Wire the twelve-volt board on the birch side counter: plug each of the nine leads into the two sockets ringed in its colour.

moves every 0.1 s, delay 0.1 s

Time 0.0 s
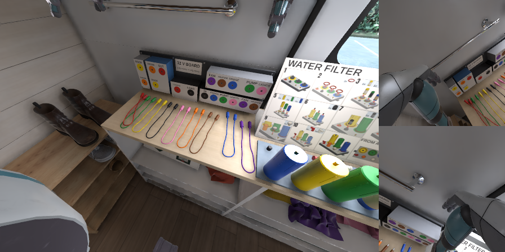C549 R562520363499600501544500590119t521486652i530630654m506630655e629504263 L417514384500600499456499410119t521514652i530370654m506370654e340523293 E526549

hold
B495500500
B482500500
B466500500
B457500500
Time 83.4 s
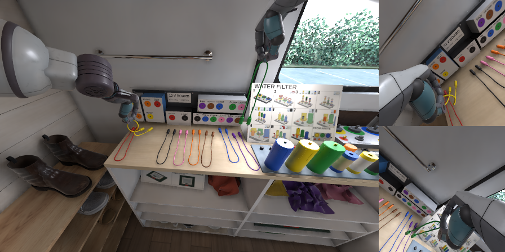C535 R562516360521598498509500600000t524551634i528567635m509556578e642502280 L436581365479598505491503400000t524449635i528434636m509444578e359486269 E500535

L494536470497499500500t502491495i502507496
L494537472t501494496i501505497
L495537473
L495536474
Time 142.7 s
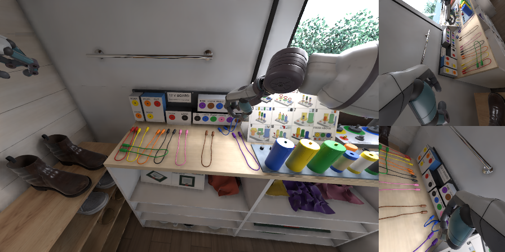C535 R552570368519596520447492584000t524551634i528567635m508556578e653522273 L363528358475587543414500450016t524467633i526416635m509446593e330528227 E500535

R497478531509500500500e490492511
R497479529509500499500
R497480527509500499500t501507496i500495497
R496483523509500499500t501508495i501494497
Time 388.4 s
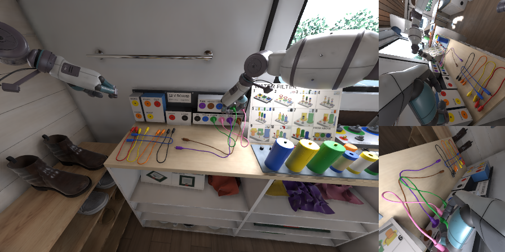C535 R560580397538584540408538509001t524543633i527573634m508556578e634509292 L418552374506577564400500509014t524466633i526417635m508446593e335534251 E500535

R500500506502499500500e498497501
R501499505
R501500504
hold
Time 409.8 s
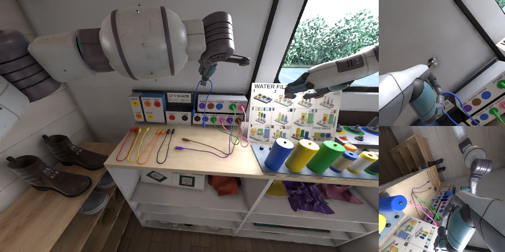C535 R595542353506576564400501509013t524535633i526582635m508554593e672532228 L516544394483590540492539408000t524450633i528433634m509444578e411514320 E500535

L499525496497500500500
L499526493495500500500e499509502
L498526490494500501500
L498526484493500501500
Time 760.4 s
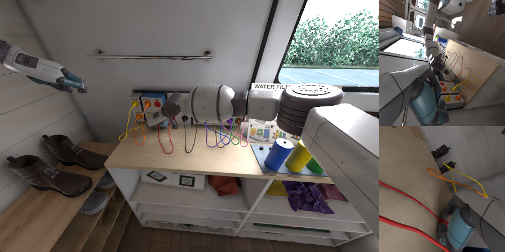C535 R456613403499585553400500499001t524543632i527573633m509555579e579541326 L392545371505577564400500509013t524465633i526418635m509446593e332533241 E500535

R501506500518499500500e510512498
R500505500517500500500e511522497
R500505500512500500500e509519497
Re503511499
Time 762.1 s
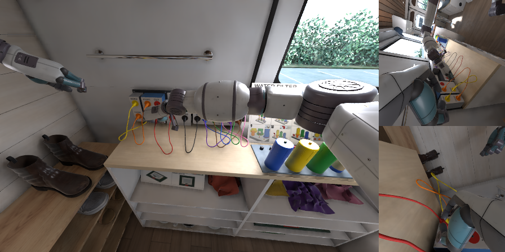C535 R456595397489579561401484502000t524544633i528573635m509556578e590538323 L392545371505577564400500509013t524465633i526418635m509446593e332533241 E500535

R501469510488501514500t501511495i501490495e507488497
R501474516490501512500t502513494i502488494
R501480516493501510500t502511495i501490495
R500487513495501507500t502508497i501492497m500501499
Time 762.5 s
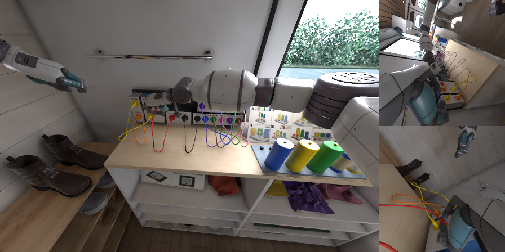C535 R455582401474584548406466508000t523544633i527573635m509556579e593534321 L392545371505577564400500509013t524465633i526418635m509446593e332533241 E500535

R500493509497501504500
R500496505t502508496
hold
hold
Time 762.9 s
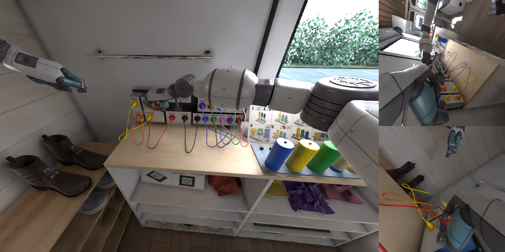C535 R455580403471584545408463510001t523543633i527573635m509557578e593536322 L392545371505577564400500509013t524465633i526418635m509446593e332533241 E500535

hold
hold
hold
hold
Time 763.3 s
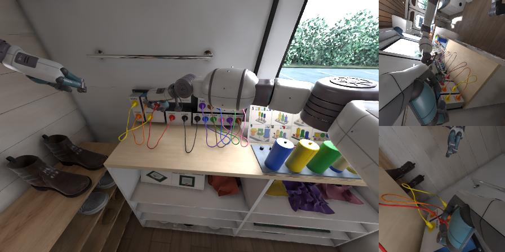C535 R455580403471584546408463510001t523543633i527573635m509557578e593536322 L392545371505577564400500509013t524465633i526418635m509446593e332533241 E500535

hold
hold
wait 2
R499499504499500500500
R497498509498501500500
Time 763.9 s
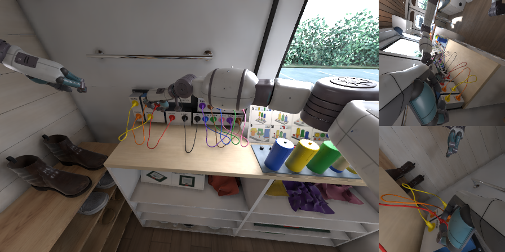C535 R455580403471584546408463510001t523543633i527573635m509557578e593535322 L392545371505577564400500509013t524465633i526418635m509446593e332533241 E500535

R497499510
R499500509499501500500
R501500507
R501499505e497498501
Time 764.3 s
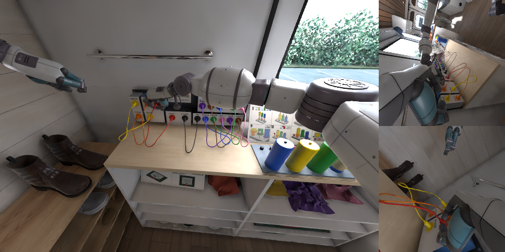C535 R455579407472585544408463512001t523543633i527573635m509557578e591537322 L392545371505577564400500509013t524465633i526418635m509446593e332533241 E500535

R500500503
hold
hold
hold
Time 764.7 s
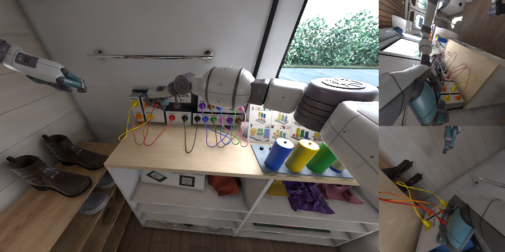C535 R455579408472585544408463512001t524543633i527572635m509557578e590537323 L392545371505577564400500509013t524465633i526418635m509446593e332533241 E500535

hold
Rt501512494i502489494m500499501
Rt502518490i503484490m500499502
R501500502t503523487i504479487m500499501
R501500504t504526485i505477485
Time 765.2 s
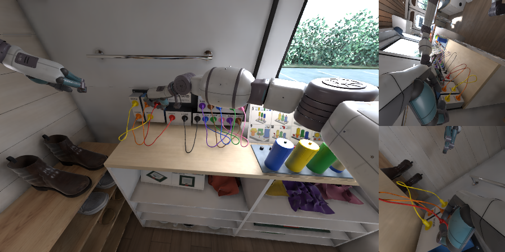C535 R455579408472585544408463512000t524544633i527572635m509556579e590536323 L392545371505577564400500509013t524465633i526418635m509446593e332533241 E500535

Rt505528482i506474482
hold
hold
hold
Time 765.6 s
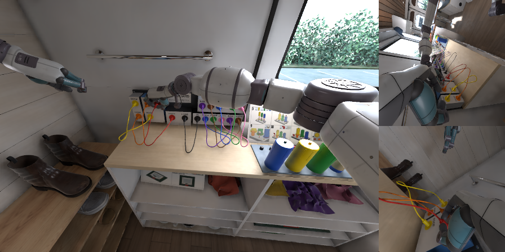C535 R455579409472585544408463512000t524544633i527572635m509555579e590537323 L392545371505577564400500509013t524465633i526418635m509446593e332533241 E500535

hold
hold
R501500504
hold
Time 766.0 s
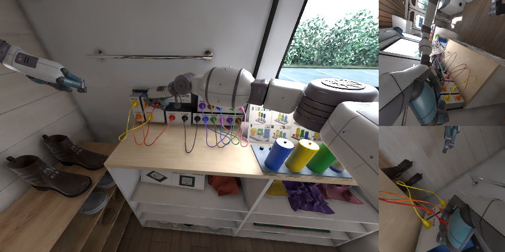C535 R455579409472585544408463512000t524544633i527572635m509555579e590537323 L392545371505577564400500509013t524465633i526418635m509446593e332533241 E500535

R501500504
hold
R501500503
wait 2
R501500505
R501500506
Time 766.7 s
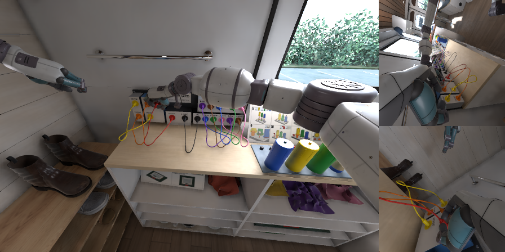C535 R455579409472585544408463512000t524544633i527572635m509555579e590537323 L392545371505577564400500509013t524465633i526418635m509446593e332533241 E500535

R501500508
R502500509
R502499509
R503499509
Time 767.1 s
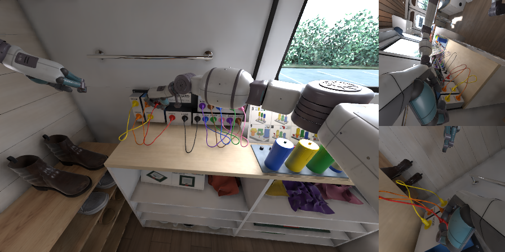C535 R455580410472585544408463512000t525544633i527572635m509555579e589538323 L392545371505577564400500509013t524465633i526418635m509446593e332533241 E500535

R504499509
hold
R502498503
R502499501
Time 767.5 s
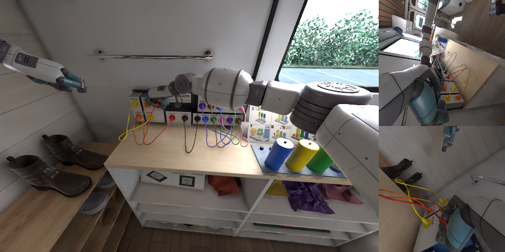C535 R455580411472585544408463512000t526545632i527572635m509555579e589539323 L392545371505577564400500509013t524465633i526418635m509446593e332533241 E500535

R502499500
hold
hold
hold
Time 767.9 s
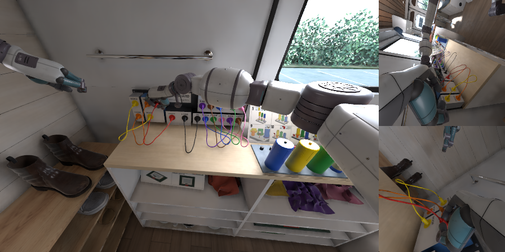C535 R455580411472585544408463512000t525545632i527572635m509555579e589539323 L392545371505577564400500509013t524465633i526418635m509446593e332533241 E500535

Rt502515493i503486492
Rt500501500i500499500
Rt500499500i499500500
Ri499501500
Rt500499499
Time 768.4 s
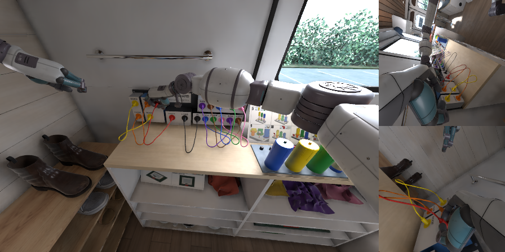C535 R456579411472585544408463512001t525543633i527574636m509555579e589539323 L392545371505577564400500509013t524465633i526418635m509446593e332533241 E500535

Ri500501499
Rt500495499i500504499m500500501
Rt500490501i499509499m500500503
Rt500492501i499508500m500499510
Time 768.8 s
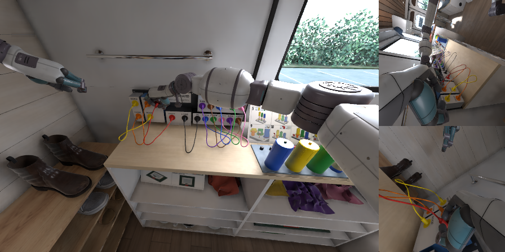C535 R456579411472585544408463512006t525540632i527577635m509555579e589538323 L392545371505577564400500509013t524465633i526418635m509446593e332533241 E500535

Rt499496501i499504501
Rm500498511
Ri500499500m500500510
R501496499m500502509
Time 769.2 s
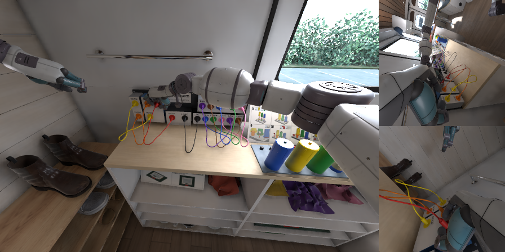C535 R456579411472585544408463512013t524534633i526583636m509553593e589539323 L392545371505577564400500509013t524465633i526418635m509446593e332533241 E500535

R503490497m499503506
R506483495m499502504e508488497
R508479492m500500499e510484496
R508479492
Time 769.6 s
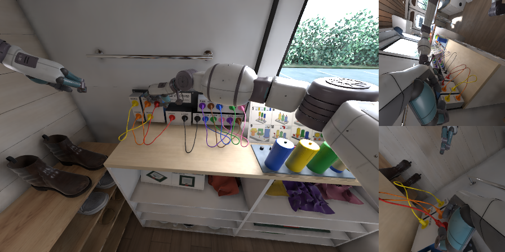C535 R458574409472585544408463512015t524534633i526582635m508555599e592534322 L392545371505577564400500509013t524465633i526418635m509446593e332533241 E500535

R506484494m500499497
R502492496m500499497
Rm500499497
R500499501m500499497
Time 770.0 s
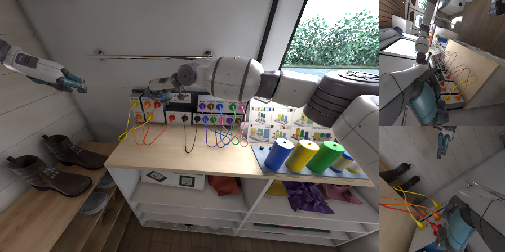C535 R459569407472585544408463512014t524534633i526582635m508554596e594532321 L392545371505577564400500509013t524465633i526418635m509446593e332533241 E500535

Rm500500498
hold
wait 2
R506504499500500499500t500501500i500499500
R513509497500500498500t501505498i501495498m500500498
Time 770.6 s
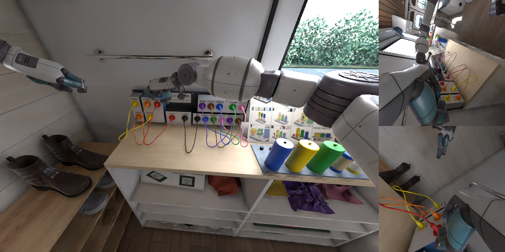C535 R459569407472585544408463512014t524534633i526582635m508554593e594532321 L392545371505577564400500509013t524465633i526418635m509446593e332533241 E500535

R524517495499499496500t500501500i500499500m500500499
R530523494499498494500t501505498i501495498m500500498e519504493
R532531494499498492500t500499501i499502501m500500501e518504493
R529535495499498492500e515506494
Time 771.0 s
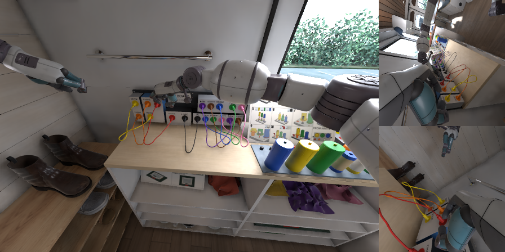C535 R468575405476587543406468511010t524537632i526579634m508554592e600534319 L392545371505577564400500509013t524465633i526418635m509446593e332533241 E500535

R519536496499498493500
R510531498499499495500
R503521499499499496500
R501514500
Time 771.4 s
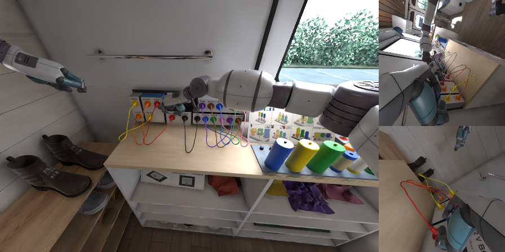C535 R476589404483589542403477509011t524536633i526581635m508554593e604537317 L392545371505577564400500509013t524465633i526418635m509446593e332533241 E500535

R500506500500500499500
hold
hold
hold
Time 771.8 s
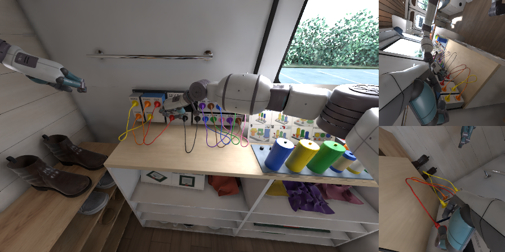C535 R477593404485589542403479509011t524536633i526581635m508554593e603538318 L392545371505577564400500509013t524465633i526418635m509446593e332533241 E500535

hold
R498504502
R496508504
R495512505
R496512505501501500500e495502502
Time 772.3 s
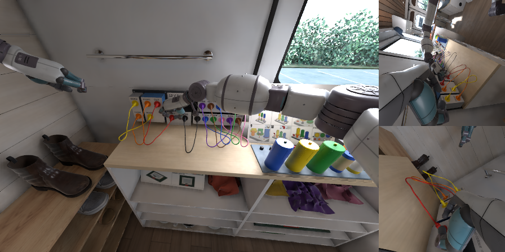C535 R476595405485590542403479509011t524536633i526581635m508554593e601540318 L392545371505577564400500509013t524465633i526418635m509446593e332533241 E500535

R498512505
R498510505
R499509504
R498507504
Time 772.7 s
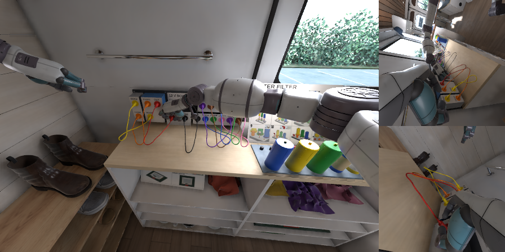C535 R475599407485589543403479509011t524536633i526581635m508554593e600542319 L392545371505577564400500509013t524465633i526418635m509446593e332533241 E500535

R499504502
hold
hold
hold
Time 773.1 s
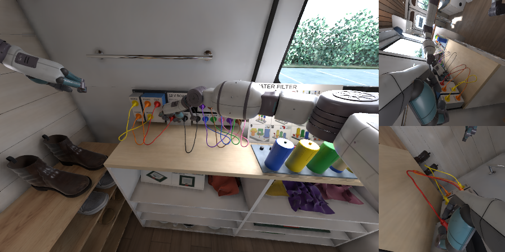C535 R475601407485589543403479509011t524536633i526581635m508554593e599543319 L392545371505577564400500509013t524465633i526418635m509446593e332533241 E500535

Rt500504500i500497500
R500500501t500505500i501495500
hold
Ri501495500
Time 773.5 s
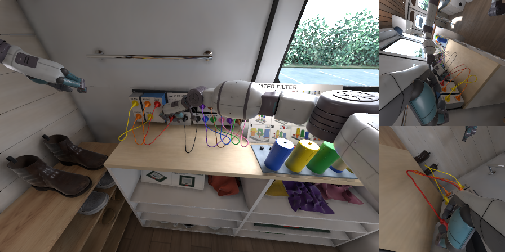C535 R475601408485589543403479509005t524540633i527577635m508554593e599543319 L392545371505577564400500509013t524465633i526418635m509446593e332533241 E500535

Rt500501500i500495500
Rt500497500i500495500
Ri500498500
Rt501510495i502491495m500500498
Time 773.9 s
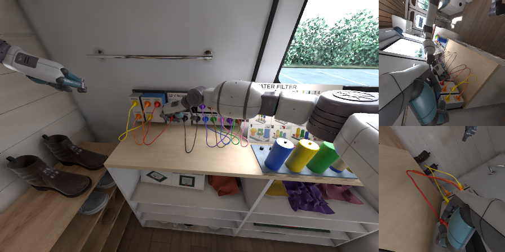C535 R475601408485589543403479509004t524539633i527573636m508554593e599543319 L392545371505577564400500509013t524465633i526418635m509446593e332533241 E500535

Rt503522490i504482489m500499496
Rt504528484i505476483
Rt504526485m500500496
R500500499t504527485i506475483m500500496
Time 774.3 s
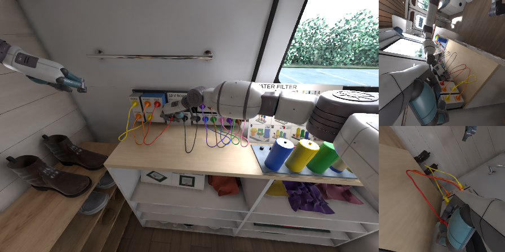C535 R475601408485589543403479509000t525543632i528571634m508554588e599543319 L392545371505577564400500509013t524465633i526418635m509446593e332533241 E500535

R499500499m500500496
Rm500500496
Rm500500496
hold
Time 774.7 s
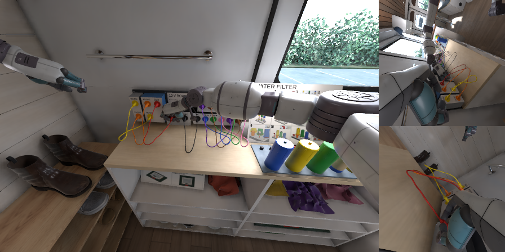C535 R475601408485589543403479510000t524543632i527571635m508554583e599543319 L392545371505577564400500509013t524465633i526418635m509446593e332533241 E500535

Rm500500497
hold
Rm500501498
R500500501
R500500502m500502498
R500500504
